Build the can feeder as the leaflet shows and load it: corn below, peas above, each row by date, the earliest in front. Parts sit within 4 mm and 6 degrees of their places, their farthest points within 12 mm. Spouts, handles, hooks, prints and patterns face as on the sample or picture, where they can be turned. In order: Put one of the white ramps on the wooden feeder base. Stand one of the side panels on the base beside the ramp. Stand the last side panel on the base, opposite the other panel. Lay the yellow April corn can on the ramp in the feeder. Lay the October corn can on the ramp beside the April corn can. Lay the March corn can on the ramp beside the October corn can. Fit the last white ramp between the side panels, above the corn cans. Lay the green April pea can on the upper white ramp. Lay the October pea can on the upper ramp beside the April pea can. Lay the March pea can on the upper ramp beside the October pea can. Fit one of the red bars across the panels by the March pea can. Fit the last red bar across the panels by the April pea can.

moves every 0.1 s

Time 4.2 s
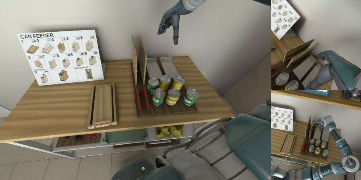C551 R537553372500600499457501590096t515488623i521606624m504606625r487607622l472604602e601518290 E475550

R499499498
B502504494
B506513480
B513524461
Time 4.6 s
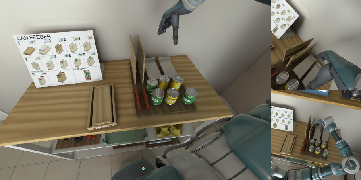C551 R537553372500600499457501590096t515488623i521606624m504606625r487607622l472604602e600518291 E475550

R497499498 B519533447
B521538440
B520537441
B517531450
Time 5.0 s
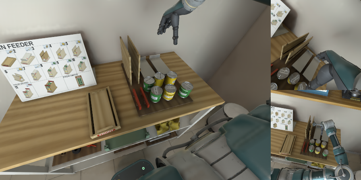C551 R537553373500600499457501590096t515488623i521606624m504606625r487607622l472604602e602518292 E475550

B512521465
B505509485
hold
R501499498
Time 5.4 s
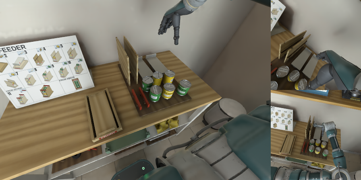C551 R538553373500600499457501590096t515488623i521606624m504606625r487607622l472604602e601519289 E475550

hold
hold
hold
hold
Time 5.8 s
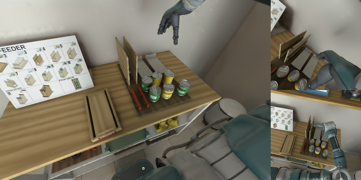C551 R537553372500600499457501590096t515488623i521606624m504606625r487607622l472604602e601518290 E475550

hold
hold
hold
hold
R499500498e502500501
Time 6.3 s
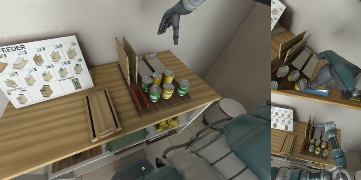C551 R537553372500600499457501590096t515488623i521606624m504606625r487607622l472604602e601518290 E475550

Re503498501
Re503497501
Re503497501
Re503496501
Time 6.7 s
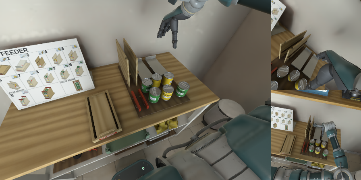C551 R537558372500600499457501590096t515488623i521606624m504606625r487607622l472604602e602521290 E475550

R500500499e504494502
Re504493502
Re504493502
Re504493502
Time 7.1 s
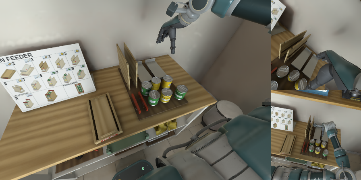C551 R537565372500600499457501590096t515488623i521606624m504606625r487607622l472604602e603525290 E475550

Re504492502
Re504492502
Re504492502
R500500499e504491502
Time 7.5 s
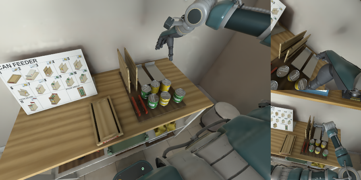C551 R537574372500600499457501590096t515488623i521606624m504606625r487607622l472604602e604529291 E475550

Re503491502
Re503492502
Re503491502
Re503490502
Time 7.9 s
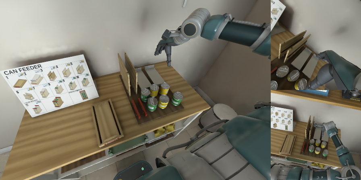C551 R537584372500600499457501590096t515488623i521606624m504606625r487607622l472604602e606533292 E475550

Re502489502
R499499499e502489502
Re502489502
R500499499e501490502
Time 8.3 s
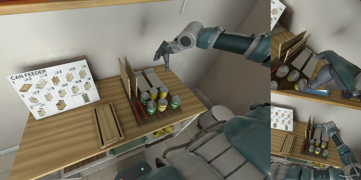C551 R537593372500600499457501590096t515488623i521606624m504606625r487607622l472604602e606537293 E475550

Re501492501
Re501494501
R499498498e501494501
Re501495500
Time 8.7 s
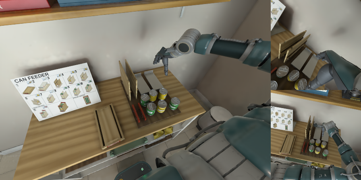C551 R537598372500600499457501590096t515488623i521606624m504606625r487607622l472604602e606538293 E475550

hold
Re500499500
hold
hold
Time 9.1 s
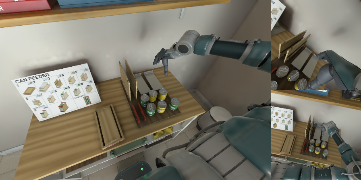C551 R537599372500600499457501590096t515488623i521606624m504606625r487607622l472604602e606538293 E475550

hold
Rt500499500i500502500
Rt500493497i500508496m500504498r500502499
Rt500485492i500515492m500512493r500509495l500505497
Rt501480487i500520486m500518488r500513492l499509494
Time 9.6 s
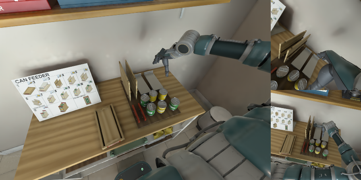C551 R537599372500600499457501590096t515477618i521614621m504614621r487612619l472607601e606538293 E475550

Rt500483487i500519485m500518486r500520486l498516486
Rt499490491m500512490r500514489l498516485
Rt499495494m500507494r500509492
Rr500504496
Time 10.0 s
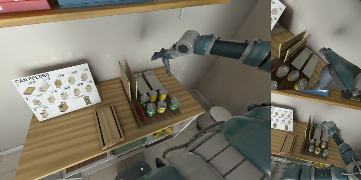C551 R537599372500600499457501590096t515464606i521629607m504630608r487629606l470623586e606538293 E475550

Rl499503497
R500499499
R502500500500502500500
R507503502500504501500
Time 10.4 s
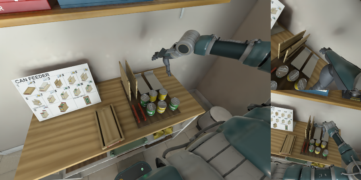C551 R538599373500600499459501591096t515464606i521630607m504631608r487631604l469624585e606538293 E475550

R513505503499507501500
R518508505498510502500e505511496
R521512507498512503500e504512497
R523515508498514503500e505517496
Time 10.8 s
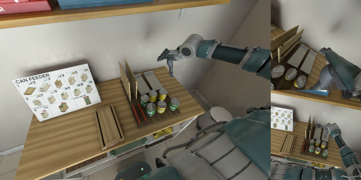C551 R546604376495600496473502596096t515464606i521630607m504631608r487631604l469624585e608543292 E475550

R524519508497516503500e505522496
R524523507497517503500e504524497
R521527507496517503500e502525499
R516529508496517504500e500527503
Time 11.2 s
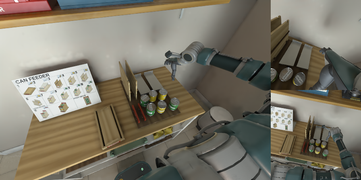C551 R555615379489599493497507600096t515464606i521630607m504631608r487631604l469624585e609553291 E475550

R512533508495516503500e497528506
R507532508496516503500e493526510
R500530509497515502500e491523512
R496530509497513500500e488522515
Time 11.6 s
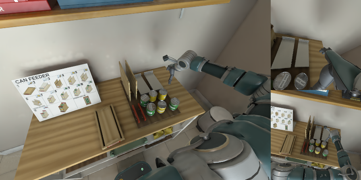C551 R556629383483598490520514597096t515464606i521630607m504631608r487631604l469624585e607564294 E475550

R492526510498511499500e486519517
R489523511499510499500e485517517
R487518512500509498500e484512518
R486513512500508497500e482509520
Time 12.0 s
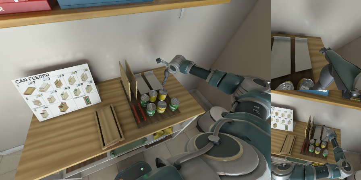C551 R552638389484598490533515593096t515464606i521630607m504631608r487631604l469624585e601571302 E475550

R487509512501507497500e484506517
R488506511502506497500e485503516
R490502509502504497500e487503513
R492500508502503497500e489501511
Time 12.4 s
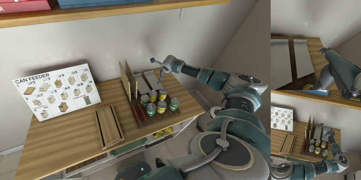C551 R547640394487599493541511591096t515464606i521630607m504631608r487631604l469624585e594572308 E475550

R494500506502502498500e492500508
R496499503502501499500e495500505
R498499500501501499500
hold
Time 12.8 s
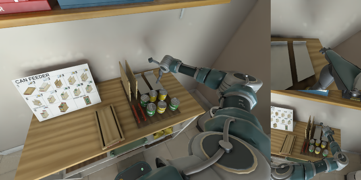C551 R546640396489599495543509590096t515464606i521630607m504631608r487631604l469624585e592572311 E475550

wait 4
R499498498
R499498497
hold
hold
Rt500500501i500499501m500499501l501499501
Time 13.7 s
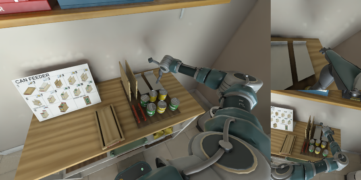C551 R546640396489599496543509590096t515464606i521630607m504631608r487631604l469624585e592572311 E475550

R499502501500504499500t500505506i500493506m500493506r500494505l502494507
R499506503499509498500t500511510i500488510m500488510r500488510l502490510
R498512506499516497500t500512509i500487510m500488510r500488510l501489510
R498518509499524496500t500510506i500487509m500488509r500488509l501489509
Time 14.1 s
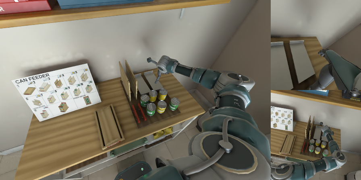C551 R546642397491599496551509585096t515471614i521621615m504622616r487623612l471616594e588575314 E475550

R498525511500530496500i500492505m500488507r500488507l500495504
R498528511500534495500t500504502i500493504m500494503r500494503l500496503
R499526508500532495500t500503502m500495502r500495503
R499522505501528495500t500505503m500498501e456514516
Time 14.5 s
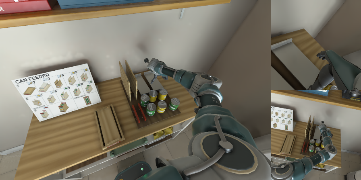C551 R546654403496600498587504550096t515480619i521609623m504610623r487611619l472607601e571584322 E475550

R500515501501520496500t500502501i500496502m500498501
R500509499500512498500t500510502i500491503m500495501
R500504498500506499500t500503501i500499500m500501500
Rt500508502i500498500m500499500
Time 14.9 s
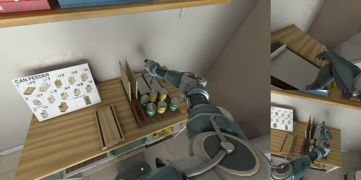C551 R546659404500600499595501530096t515488622i521603625m504606625r487608621l472607601e561586325 E475550

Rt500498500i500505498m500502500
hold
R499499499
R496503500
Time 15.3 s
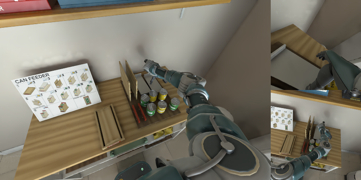C551 R546659404500600499595500530096t515487622i521607623m504608625r487608621l472607601e561586325 E475550

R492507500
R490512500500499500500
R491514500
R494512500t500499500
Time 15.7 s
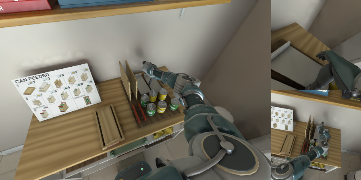C551 R542664405500600499595501531096t515486622i521607623m504608625r487608621l472607601e556589325 E475550

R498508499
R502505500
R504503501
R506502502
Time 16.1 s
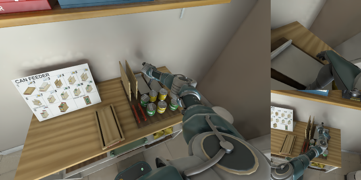C551 R543667406499600499595501531096t514484621i521607623m504608625r487608621l472607601e553590326 E475550

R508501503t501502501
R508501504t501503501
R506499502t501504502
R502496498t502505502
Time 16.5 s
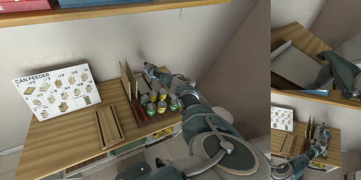C551 R546667408499600499595501531096t514482621i521607623m504608625r487608621l472607601e552590326 E475550

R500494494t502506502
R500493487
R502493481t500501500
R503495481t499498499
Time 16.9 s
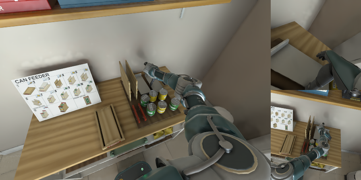C551 R546665403500600499595500531096t516488623i521607623m504608625r487608621l472607601e560589324 E475550

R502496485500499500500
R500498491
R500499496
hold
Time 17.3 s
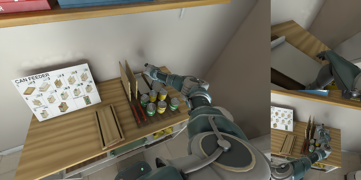C551 R547664399500600499595500532096t515486622i521607623m504608625r487608621l472607601e564589322 E475550

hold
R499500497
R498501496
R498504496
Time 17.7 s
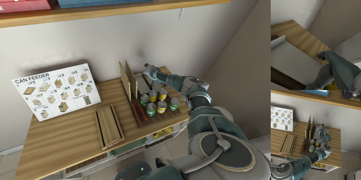C551 R547665399500600499595500532096t515486622i521607623m504608625r487608621l472607601e564589322 E475550

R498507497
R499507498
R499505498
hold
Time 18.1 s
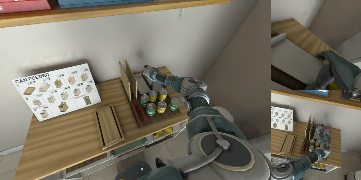C551 R546668398500600499595500532096t515486622i521607623m504608625r487608621l472607601e563591322 E475550

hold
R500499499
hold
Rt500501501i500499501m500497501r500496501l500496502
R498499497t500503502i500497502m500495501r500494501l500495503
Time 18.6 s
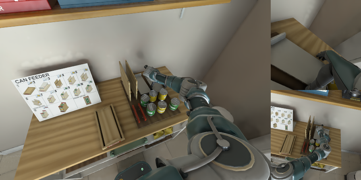C551 R546668398500600499595500532096t515486622i521607623m504607625r487606622l472604602e563591322 E475550

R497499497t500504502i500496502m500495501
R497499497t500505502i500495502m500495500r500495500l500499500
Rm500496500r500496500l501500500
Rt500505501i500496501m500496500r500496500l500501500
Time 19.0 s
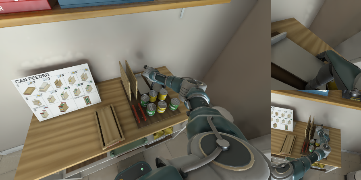C551 R545668398500600499595500532096t515491624i521602625m504601625r488600622l472602603e563591322 E475550

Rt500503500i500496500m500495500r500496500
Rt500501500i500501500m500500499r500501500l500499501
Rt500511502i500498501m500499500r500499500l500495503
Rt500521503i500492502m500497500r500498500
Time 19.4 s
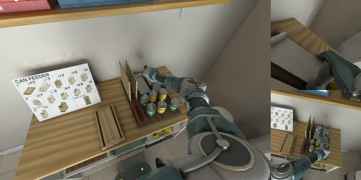C551 R545668398500600499595500532093t516493624i521602626m504600625r487600622l472599605e563591322 E475550

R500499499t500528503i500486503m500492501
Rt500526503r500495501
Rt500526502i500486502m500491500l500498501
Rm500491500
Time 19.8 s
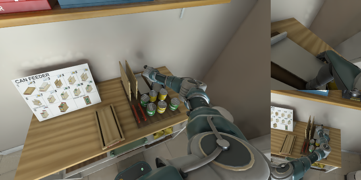C551 R545668398500600499595501532090t516495625i521600626m504599625r487599622l472596606e563591322 E475550

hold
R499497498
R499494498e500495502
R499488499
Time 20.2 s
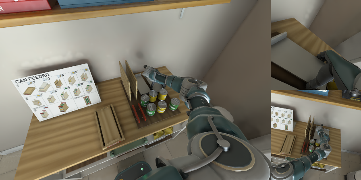C551 R545667398500600499595501532090t516495625i521600626m504599625r487599622l472595607e563590322 E475550

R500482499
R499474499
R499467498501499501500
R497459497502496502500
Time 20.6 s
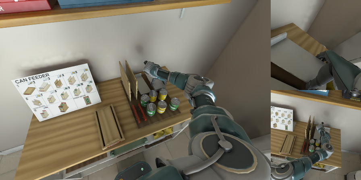C551 R545658398499600500595501532090t516495625i521600626m504599625r487599622l472595607e567586322 E475550

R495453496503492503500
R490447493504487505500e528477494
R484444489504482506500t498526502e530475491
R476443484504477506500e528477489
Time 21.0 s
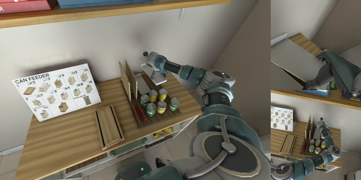C551 R539634395492600504585505553090t515495625i521599626m504599625r487599622l472595607e579577319 E475550

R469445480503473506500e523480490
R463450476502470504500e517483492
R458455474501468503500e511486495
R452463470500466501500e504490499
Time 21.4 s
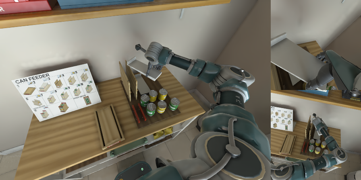C551 R526616386485599502558507581090t515495625i521599626m504599625r487599622l472595607e587570316 E475550

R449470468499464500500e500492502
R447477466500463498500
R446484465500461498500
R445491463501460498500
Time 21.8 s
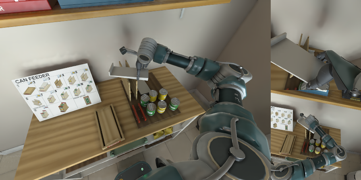C551 R501605370490599493499507600090t515495625i521599626m504599625r487599622l472595607e585567318 E475550

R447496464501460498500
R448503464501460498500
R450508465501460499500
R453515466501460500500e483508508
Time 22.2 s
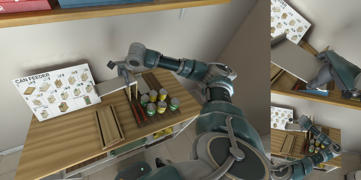C551 R480607355498600492443506582090t515495625i521599626m504599625r487599622l472595607e577570323 E475550

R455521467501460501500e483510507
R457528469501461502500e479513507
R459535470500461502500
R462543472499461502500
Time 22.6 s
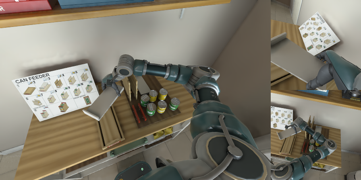C551 R462620342502600493407504536090t515495625i521599626m504599625r487599622l472595607e568576326 E475550

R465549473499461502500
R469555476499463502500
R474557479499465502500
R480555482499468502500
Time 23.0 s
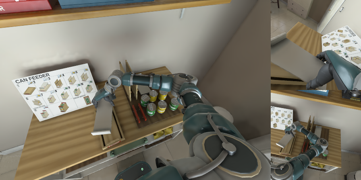C551 R450643333503600492402502483090t515495625i521599626m504599625r487599622l472595607e554587327 E475550

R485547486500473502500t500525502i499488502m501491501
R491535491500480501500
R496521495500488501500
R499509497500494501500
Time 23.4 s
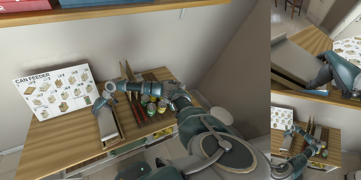C551 R447656330504600493409500459090t515494625i521599626m504599625r487599622l472595607e544595325 E475550

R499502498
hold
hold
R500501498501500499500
